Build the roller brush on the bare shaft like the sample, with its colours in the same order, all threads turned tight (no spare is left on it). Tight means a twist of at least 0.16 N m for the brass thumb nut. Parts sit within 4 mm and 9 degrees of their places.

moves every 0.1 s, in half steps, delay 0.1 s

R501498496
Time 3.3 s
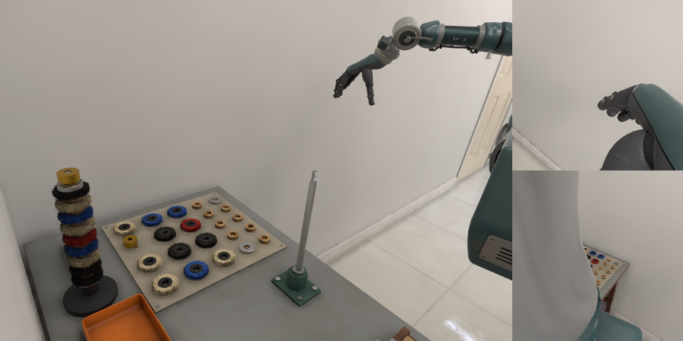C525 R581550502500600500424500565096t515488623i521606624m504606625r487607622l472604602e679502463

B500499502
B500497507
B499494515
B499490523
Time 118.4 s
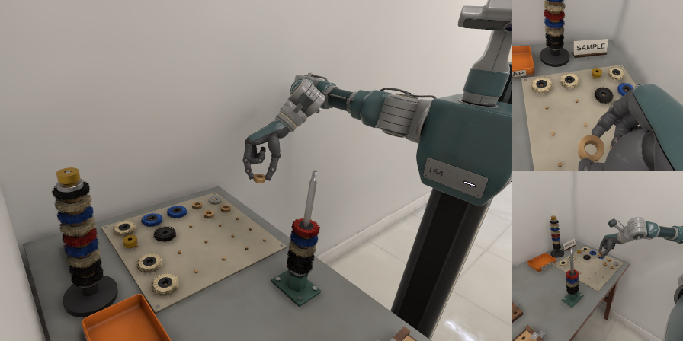C525 R510584425500591458400500500015t515525625i515566625m506544568r490542560l479541555e548553528

R541420434500502500500r499500499l500500499
R541420436e444454428
R541424434e452444428
R547432429
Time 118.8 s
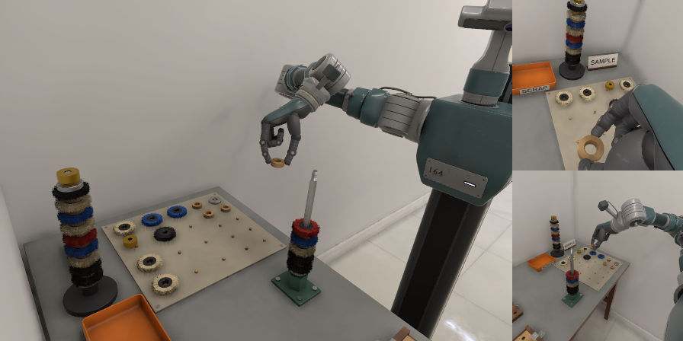C525 R518566411499591458400500501015t515525625i516566626m506544567r490541559l478541554e534545513

R550446422
R551466418i500495499
R549484421
R540496440498500500500i500494498
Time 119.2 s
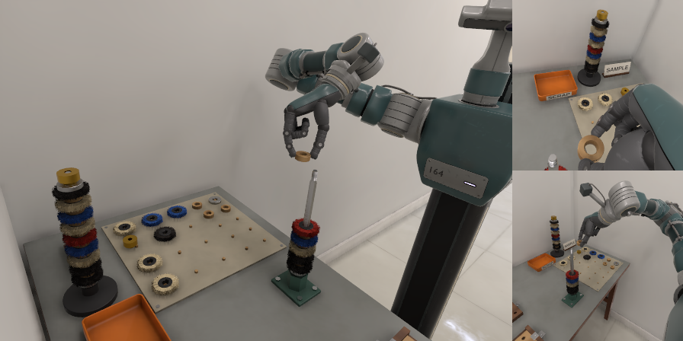C525 R528556394499591458400500501015t515525625i515566626m506544567r490541559l478541554e525533491

R528504462
R515502483t501505499i501495499
R505500495
Rr500500501l501500501
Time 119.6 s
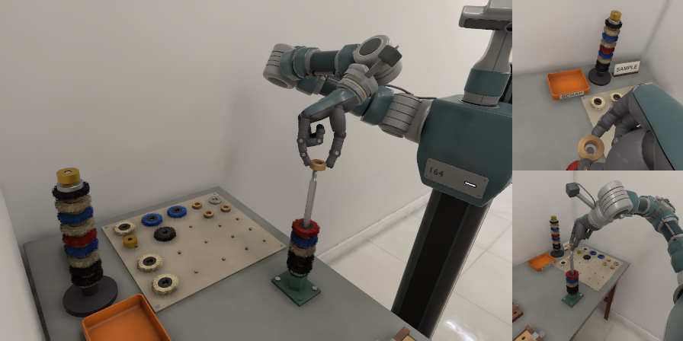C525 R533557387499591458400500501015t515525625i515566625m506544567r490541559l478541554e523529480

Rm500500501
hold
R498500500
R496500501
R498502501
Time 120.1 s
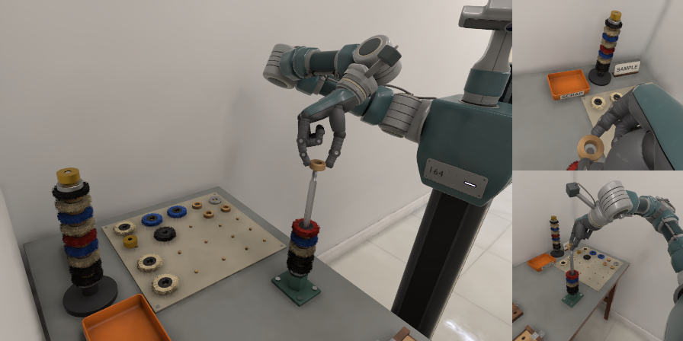C525 R532557387499590457400500501014t516525625i515566626m506543568r490541560l479541555e523529480

R502506500
R504516499
R504524499e498510508
R502528499e498510508
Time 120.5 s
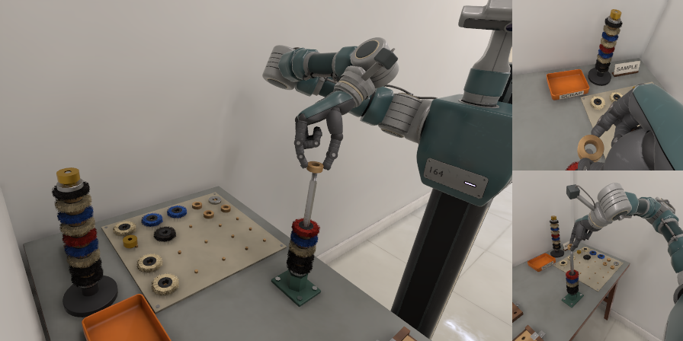C525 R532559387499591457400500501014t516525625i515566626m506543568r490541560l479541555e522531480

R502528500e498510508
R504528501
R504532499
R502548499
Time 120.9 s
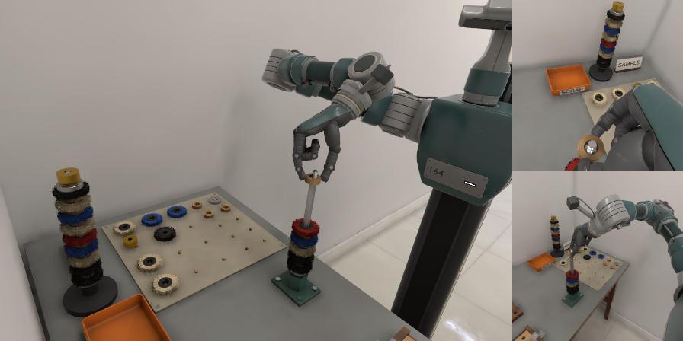C525 R532564387499590457400500501014t516525625i515566626m506543568r490541560l479541555e522532481

R502564500
R504576501
R504578499
R504564499
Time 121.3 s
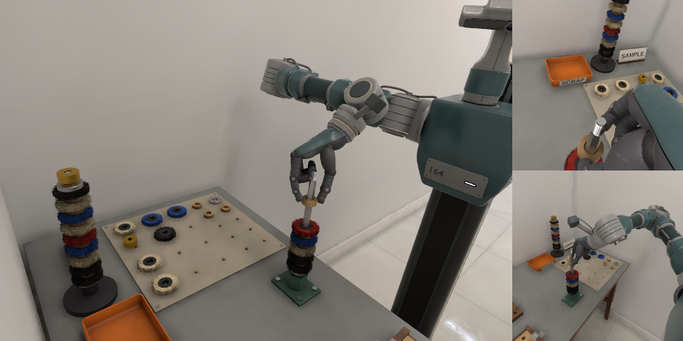C525 R532576387499590457400500501014t516525625i515566626m506543568r490541560l479541555e521539481

R504546501
R504524501
hold
hold
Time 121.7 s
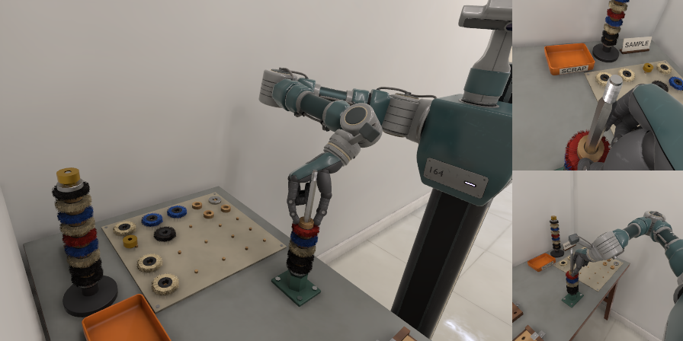C525 R532589387499591457400500501014t516525625i515566626m506543568r490541560l479541555e520544480

hold
R502498499t499502499i500497499
Rt499500500i500500501
Rt500499500i500501500
R501496502t500499500i500502500
R502494517t501498500i500502499
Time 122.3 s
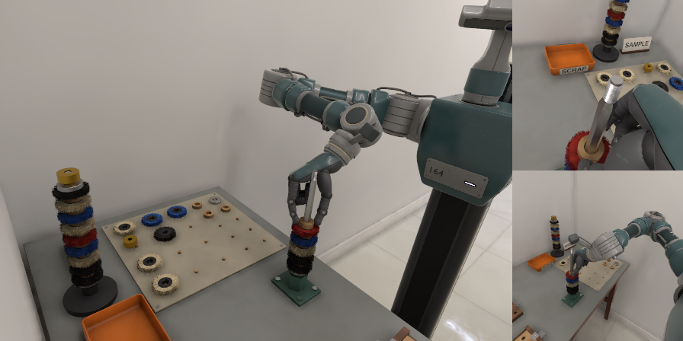C525 R532589387499590457400500501016t515524625i515567626m506543568r490541560l479541555e520544480

R498490534t500497500i500503500
R479490552t500492500i500508500m500500502r500500502l500500502
R456494561t500488500i500513500m500500504r500499503l500498503
R432504549t500485500i500516500m500500505r500498503
